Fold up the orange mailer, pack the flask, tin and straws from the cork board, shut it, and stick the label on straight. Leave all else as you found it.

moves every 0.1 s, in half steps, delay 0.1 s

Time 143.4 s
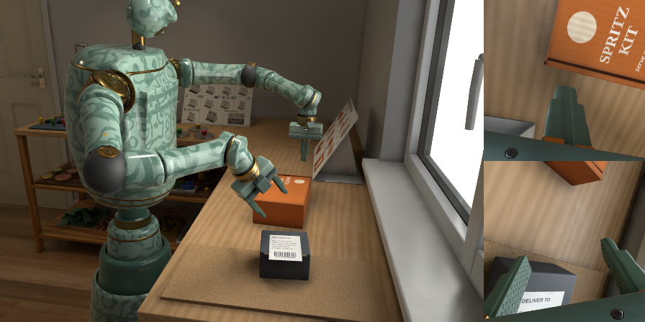C519 R522617496551576541562435543075e430570440 L555620597500600500402500522000e508552651

R496488384505456477500
R498490387506458475500
R497494393506458475500
R498510401505458477500
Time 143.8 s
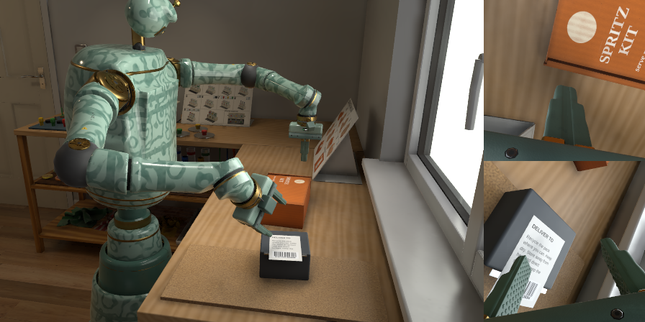C519 R521615467548563561530423556075e423568438 L555620597500600500402500522000e508552651

R500530413505462480500e544558528
R504546426504468482500e563570541
R504558440504474486500e582560552
R503544466503480490500e571536544
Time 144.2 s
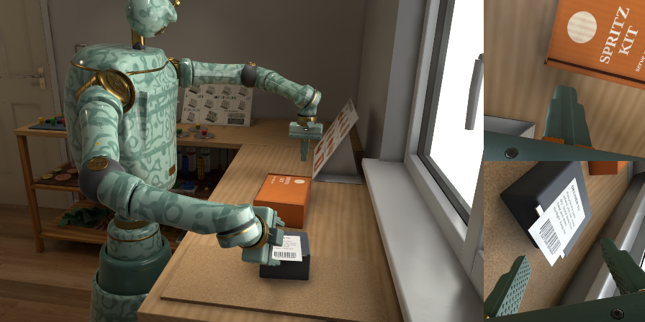C519 R522623452541555572509418557075e436581446 L555620597500600500402500522000e508552651

R499522492
hold
hold
hold
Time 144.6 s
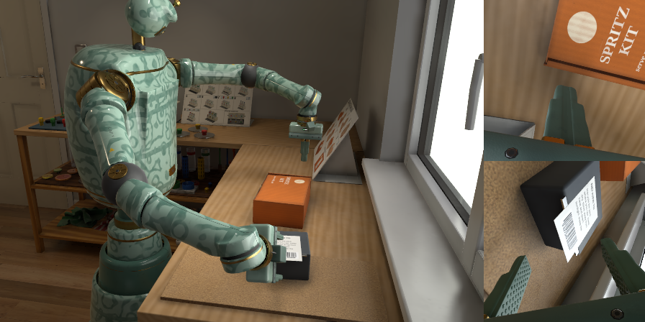C519 R521626451539554575505418557075e440583448 L555620597500600500402500522000e508552651

hold
hold
R502500502
hold
R500500502
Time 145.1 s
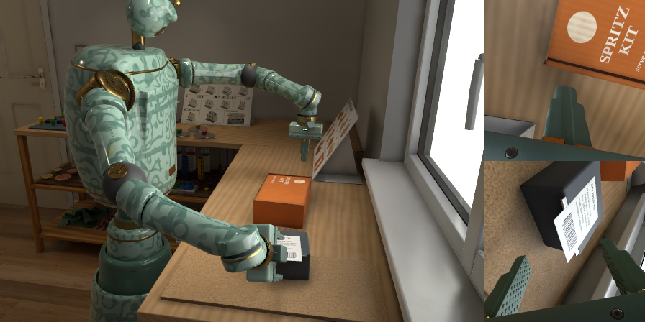C519 R522626451539554575505418557075e441583449 L555620597500600500402500522000e508552651

hold
hold
R504508515500500500465
R510516530e500522512
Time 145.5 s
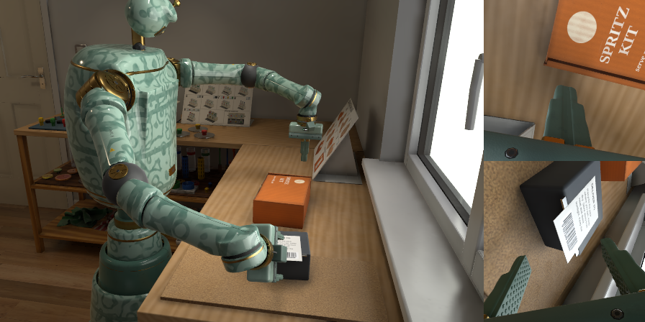C519 R523628453539554575505418557048e441583449 L555620597500600500402500522000e508552651

R512512532e500526516
R510506530e500522514
R509500525e499516510
R507496523e499514508
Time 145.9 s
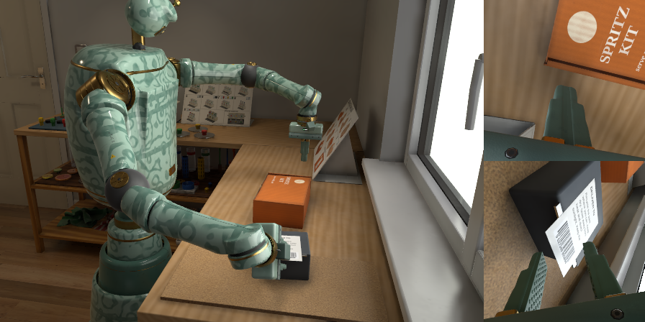C519 R525629459539554575505418557040e441588452 L555620597500600500402500522000e508552651

R504496513e499508504
hold
hold
hold
hold
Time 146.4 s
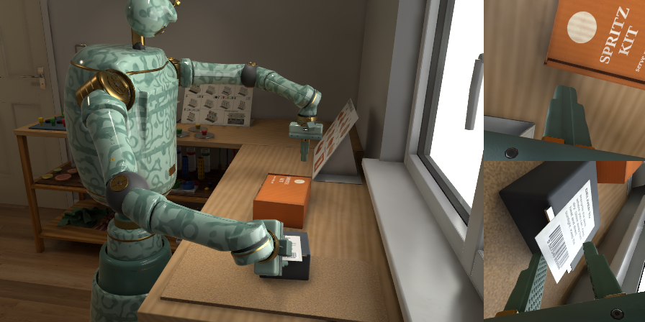C519 R525629460539554575505418557040e440589452 L555620597500600500402500522000e508552651

hold
hold
R498498498
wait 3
R500500502500500500460
hold
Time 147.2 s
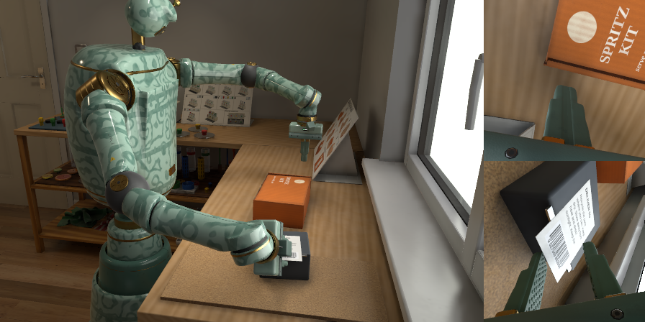C519 R525629460539554575505418557038e441589452 L555620597500600500402500522000e508552651

hold
hold
hold
hold
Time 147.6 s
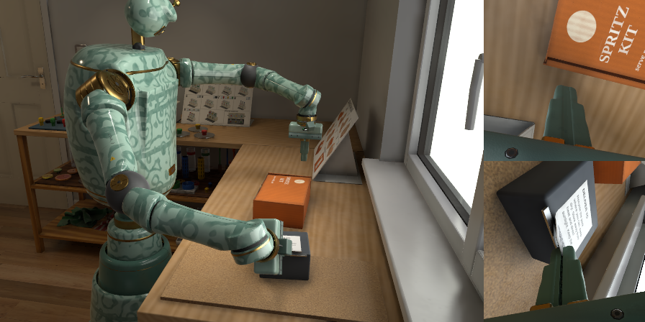C519 R525628461539553575504418556000e441589452 L555620597500600500402500522000e508552651

R498494498
R498474498e493500495
R500450500e491496493
R499438508
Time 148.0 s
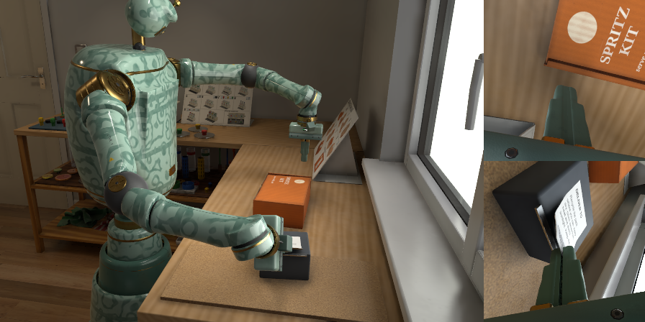C519 R525621461539554575505418557000e439589451 L555620597500600500402500522000e508552651

R500430514
R499426518
R500442516
R499472508
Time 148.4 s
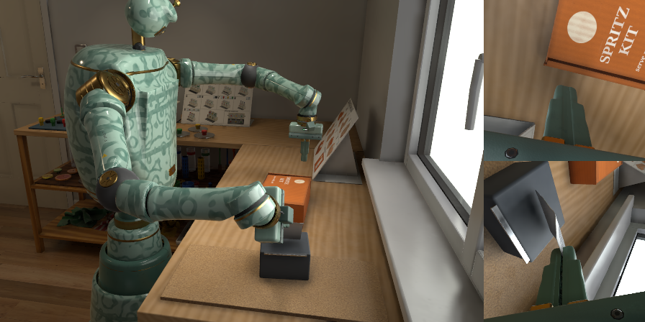C519 R526609464539555574505418557000e437585448 L555620597500600500402500522000e508552651

hold
hold
hold
Re499490494
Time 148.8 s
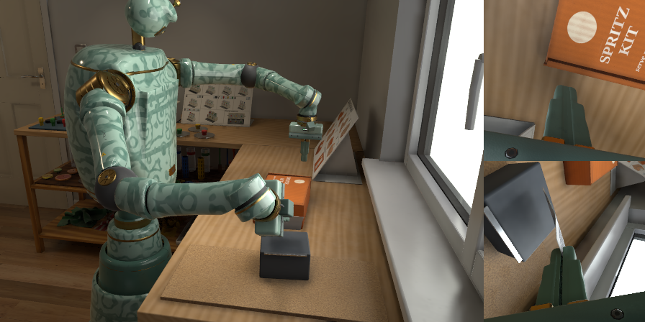C519 R526608464539554575505418557000e437585448 L555620597500600500402500522000e508552651

Re494476485
R500498500e493466481
Re493462481
Re494464483
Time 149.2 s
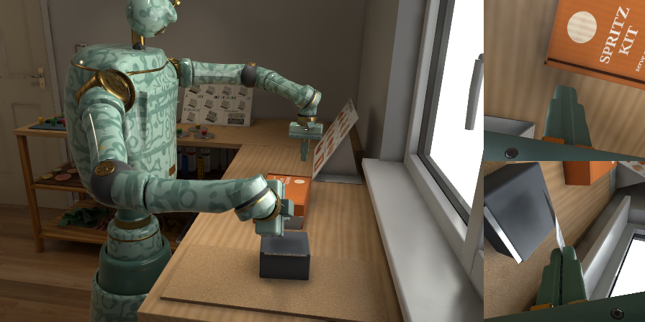C519 R526608464538554575505418557000e436578444 L555620597500600500402500522000e508552651

Re496466485
Re498466486
Re500466488
Re501470490
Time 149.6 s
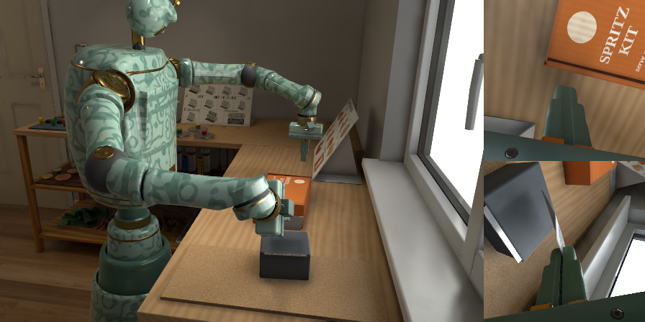C519 R526608464538554575505418557000e435571441 L555620597500600500402500522000e508552651

R500498502e499474494
R505500537498520500500e467488487
R511502580496542501500e440498483
R509498592498548502500e450492485
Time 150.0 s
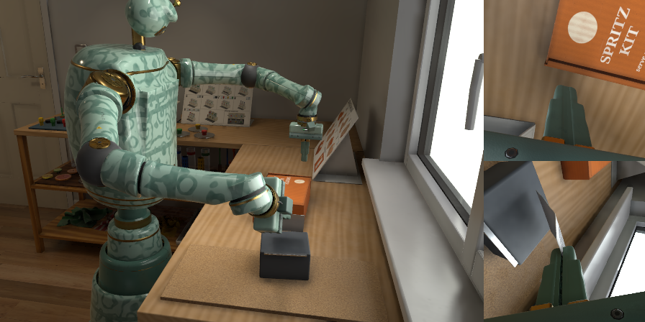C519 R527609472548556567515419557000e429568439 L555620597500600500402500522000e508552651

R508494584500544500500 Le500492500
R508496572500538500500
R507498566498534500500
R505496563500532500500
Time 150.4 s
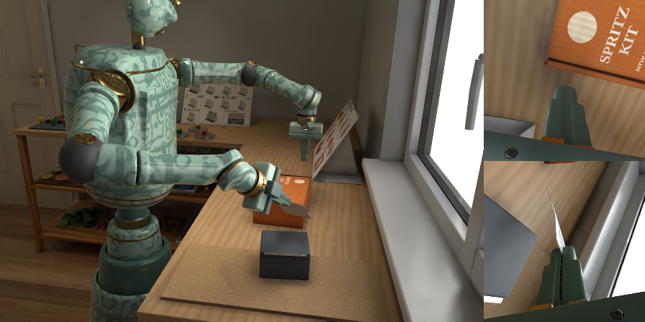C519 R529609489566557549532420551000e426564438 L555620597500600500402500522000e508551651

R506496561500530500500
R506498559500530500500e524544517
R506500570500536502500e536580533
R506502588498550502500e564604559
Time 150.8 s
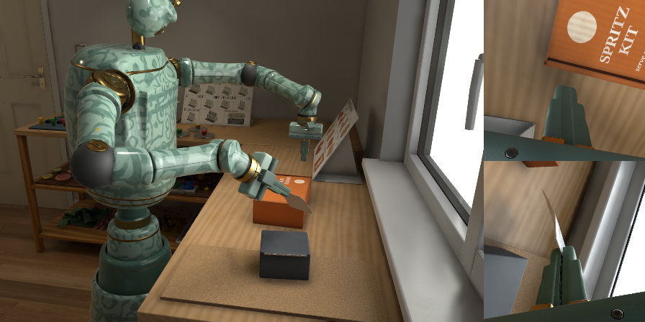C519 R530609506575559529546421541000e432574441 L555620597500600500402500522000e508551651

R508498602498560502500e594614594
R507494606498562500500
R501498609498562500500
R496498613498560502500
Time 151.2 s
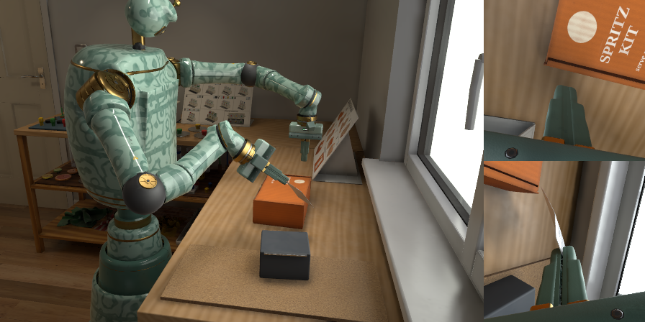C519 R532609526581559497559421520000e453597468 L555620597500600500402500522000e508551651

R494498612497558504500
R492500614497558504500
R490504612495556503500
R490510604495550503500
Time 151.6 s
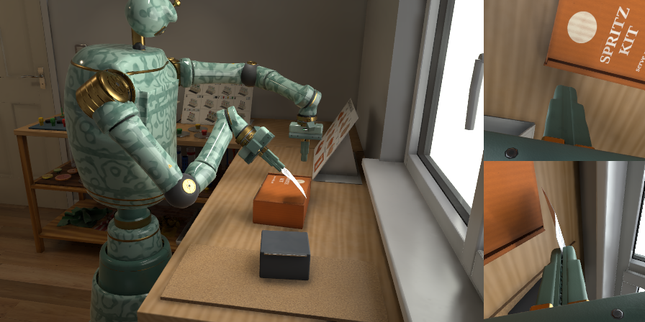C519 R531609552568561460563423491000e461610515 L555620597500600500402500522000e508551651

R492522584498534502500
R498536556498516500500
R496544528e503496510
R486542514e497506492
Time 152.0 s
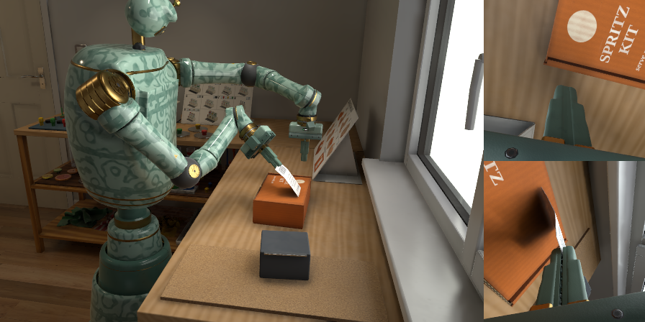C519 R530615563563560451562423485000e460608532 L555620597500600500402500522000e508551651

R481538507e489510490 L494502483
R479536505e487512492 L486508456
R484534502e486512496 L481512437502502498500
R490532501 L478514428
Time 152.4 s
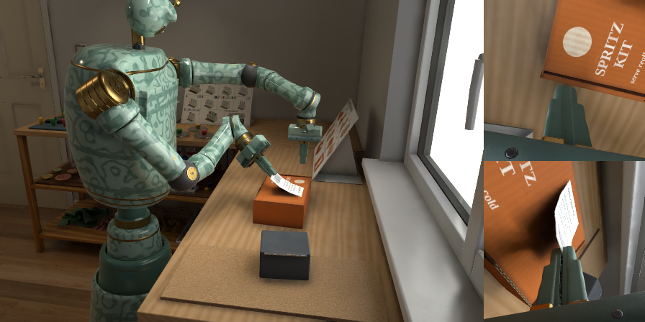C519 R526624564563560451562423485000e457610531 L553622589500600500403500522000e509552645

R494528501 L480514429
R494526501 L479514430
R496518501 L479512430498502500500
R498508502 L479514430
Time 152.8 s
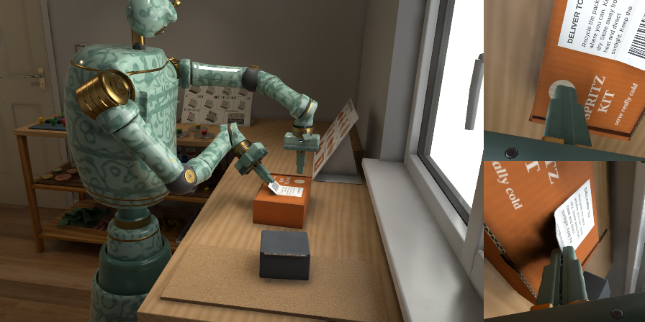C519 R525629564563560451562423485000e456611530 L548625573500600500403500523000e510554633

L481516435
L482518441
L487520460
L495524481
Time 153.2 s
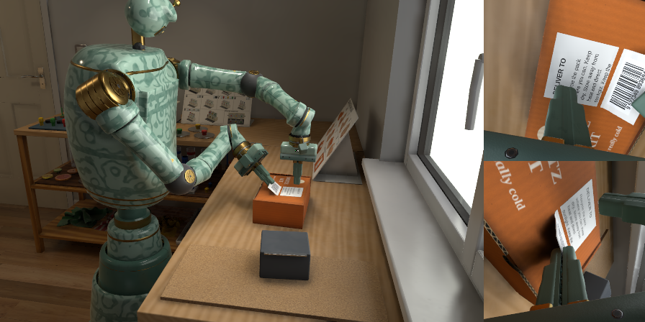C519 R525629564563560451562423485000e456611530 L545630561500600500403500523000e510557623

L499524494
L498524498500502500500
L500518500
L500508502
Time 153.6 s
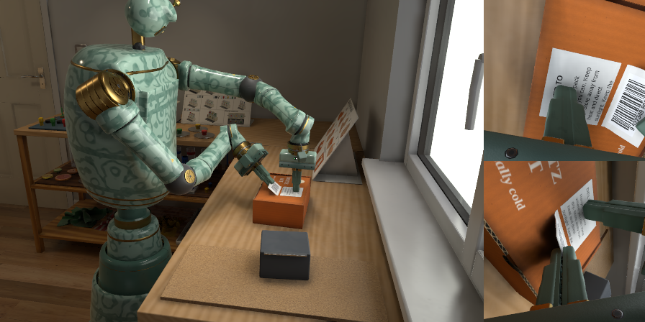C519 R525629564563560451562423485000e456611530 L544634560500600500403500524000e509560621

hold
hold
R498500500502500502511
hold
hold
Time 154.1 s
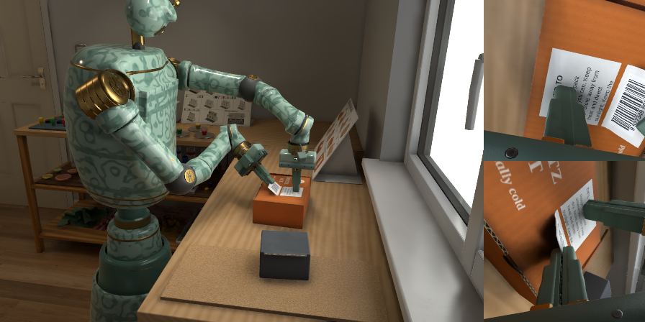C519 R525629564563561451562423485011e456611530 L544634560500600500403500524000e509560621

hold
R490488501
R473472502e492506503
R470466482e490510486
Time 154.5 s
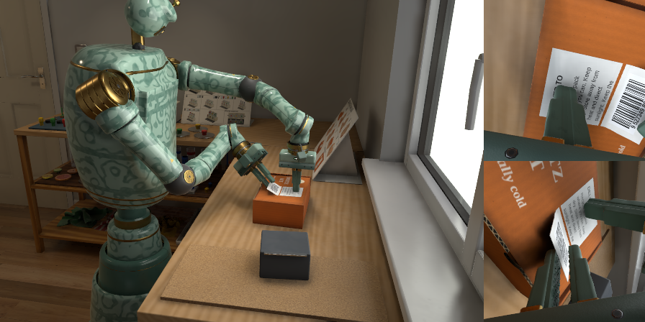C519 R523628564563561451562423484011e455612530 L544634560500600500403500524000e509560621

R482474443e488518458
R492482414e480524439
R498486401e477522432
R500486397 L498500502
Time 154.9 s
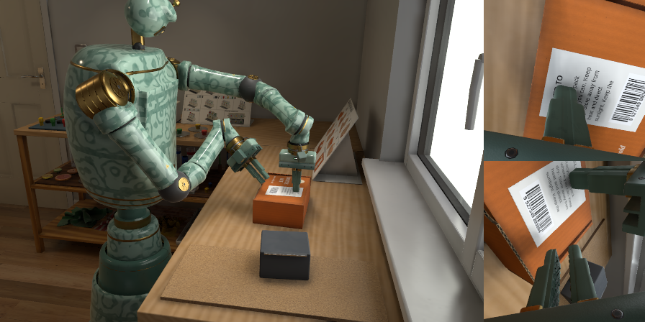C519 R519622551563561452562423484011e451616518 L544634560500600500403500524000e509560621

R502488401 L492484503
R499488403 L477478507
R498484401 L460482511e506476529
R499488423 L456498512
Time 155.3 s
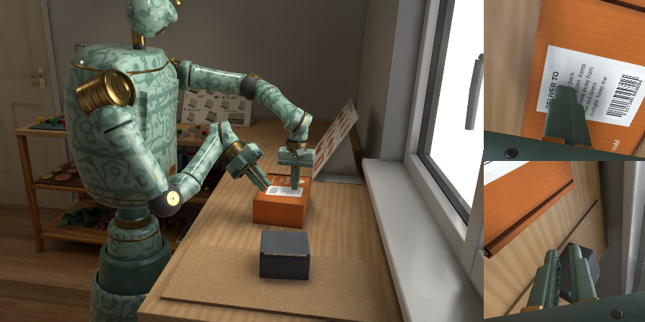C519 R519619529563561452562423485011e447617501 L541631561500600500403500524000e510557625

R499494464 L469510508
L483518506
L494520503
L498516500
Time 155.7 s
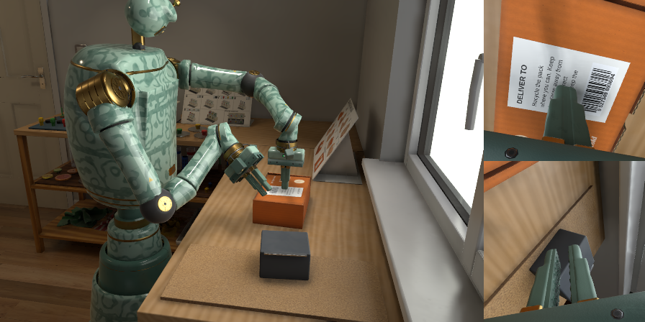C519 R519618522563561452562423485011e446617497 L535634563500600500403500524000e510558628

hold
L496500499
L490486503
L475478505
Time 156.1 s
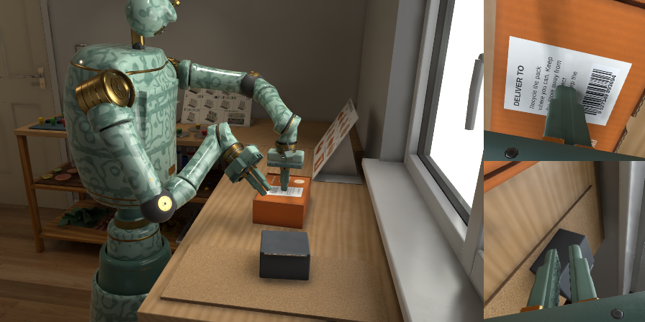C519 R519618522563561451562423485011e446617497 L535634563500600500403500524000e510557628

L460484509
L456500510
L471510508
L483516504
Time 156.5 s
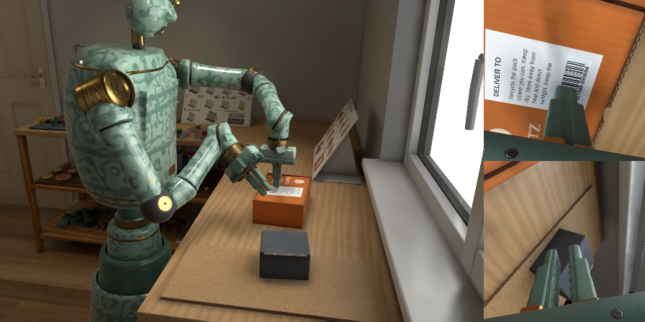C519 R519618522563561451562423485011e446617497 L527632565501600500403501524000e510556632

L494520501502500500500
L498516502
hold
L498500500
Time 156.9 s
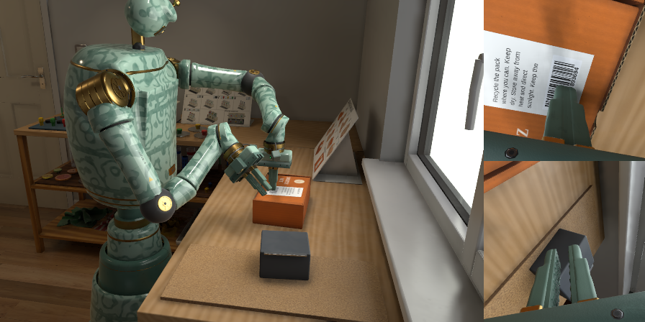C519 R519618522563561451562423485011e446617497 L526634565501600500403501524000e510557632

L498486500
L498470500
L498460500
L500468500
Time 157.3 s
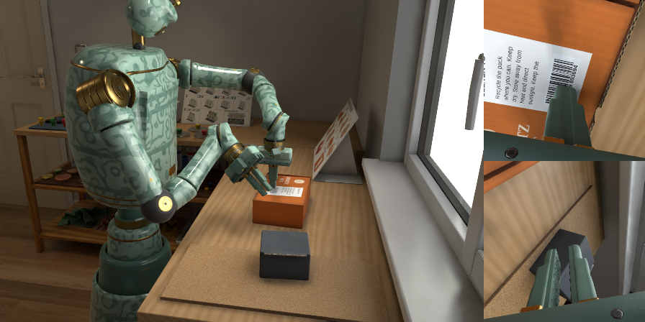C519 R519618522563561451562423485011e446617497 L526630565501600501403500524000e510553633

L500486500
hold
hold
R500498500500500500540 L511484538500500500540
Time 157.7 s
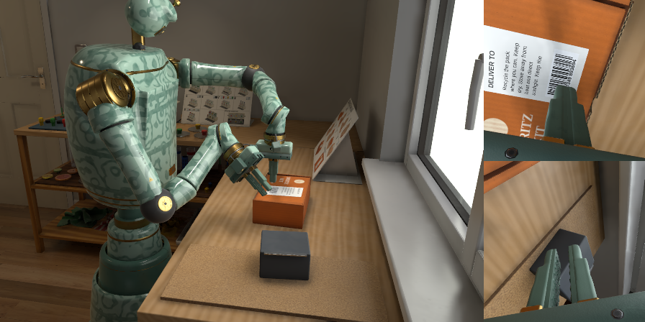C519 R519618522563561451562423485011e446617497 L526627565500600501403500524000e511552633

R500500500500500500540 L524468576500500500540
R500500502498500500540 L528462591498500500540
R498498502500500500516 L528462589500500500520
R498498500 L528462587
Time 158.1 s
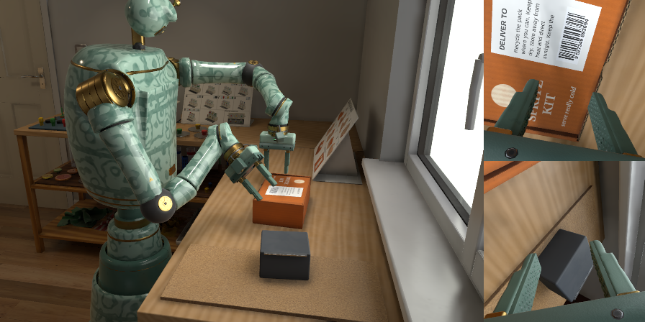C519 R519618522563560451562423485060e446617497 L531621580501600500403501524061e509548650

R498500500500500500500 L527462584500500502500
R500500500 L526462586
L528462589
L528462587
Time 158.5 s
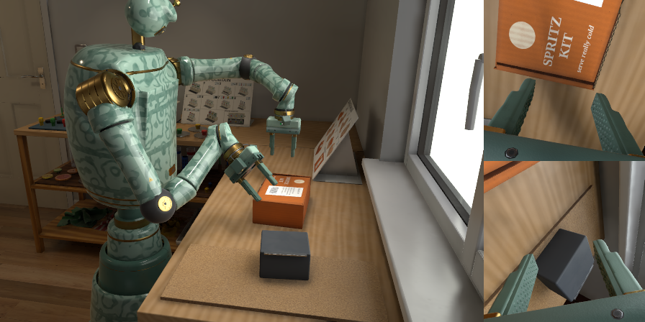C519 R519618522563561451562423485060e446617497 L538612602500600500403500524060e504544664

L525466580e473480549
L515480549
L506492517
hold
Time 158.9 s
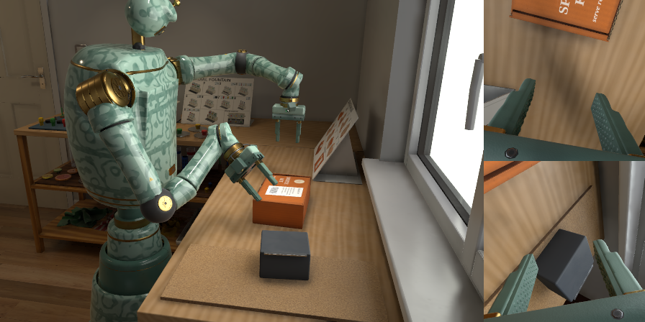C519 R519618522563561451562423485060e446617497 L542607613500600500403500524060e500542671

hold
hold
hold
hold
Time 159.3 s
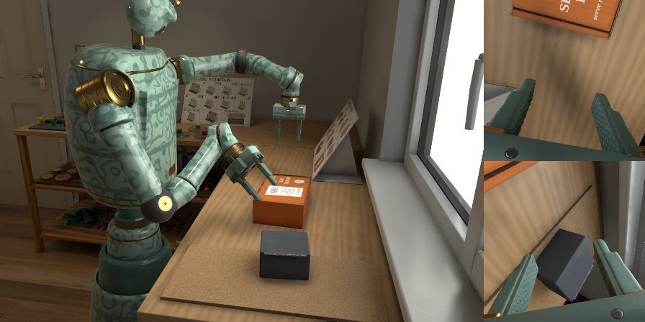C519 R519618522563561451562423485060e446617497 L542607613500600500403500524060e500542671

hold
hold
hold
hold
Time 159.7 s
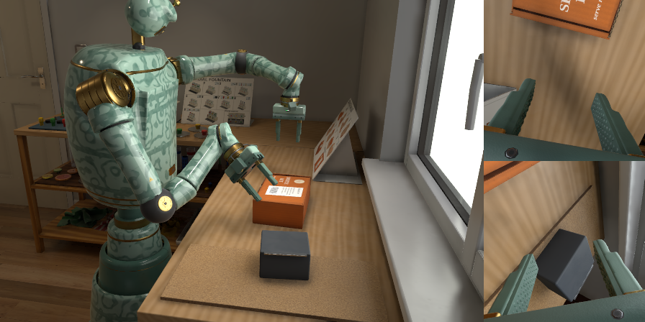C519 R519618522563561451562423485060e446617497 L542607613500600500403500524060e500542671

hold
hold
hold
hold
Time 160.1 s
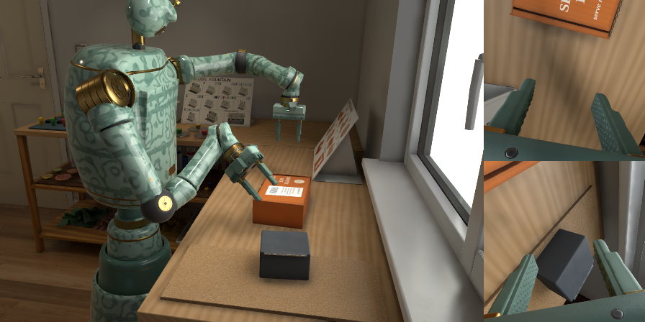C519 R519618522563561451562423485060e446617497 L542607613500600500403500524060e500542671

done
